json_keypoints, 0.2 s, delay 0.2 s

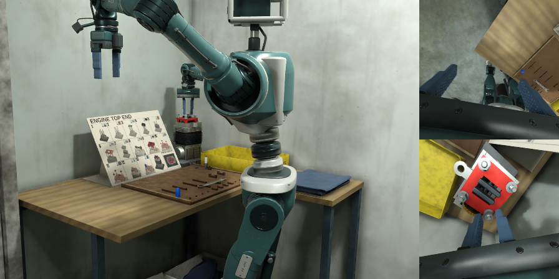R 438 -669 1069, 1 -1 -100, 95 31 1, 24. L 430 231 1283, 0 0 -100, 0 -100 0, 110. Base. Camera -165 1453 1330, 22 -96 -18, -97 -23 2
{"right": {"points": [437.1, -668.1, 1189.2, 417.1, -675.5, 1069.1, 458.8, -662.1, 1069.3]}, "left": {"points": [429.6, 230.7, 1402.7, 429.6, 165.7, 1282.8, 429.5, 295.7, 1282.7]}, "base": [0.0, 0.0, 0.000]}

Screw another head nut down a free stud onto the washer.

{"right": {"points": [437.2, -668.0, 1188.2, 428.4, -671.6, 1068.2, 447.6, -666.0, 1068.3]}, "base": [0.0, -0.1, 0.000]}
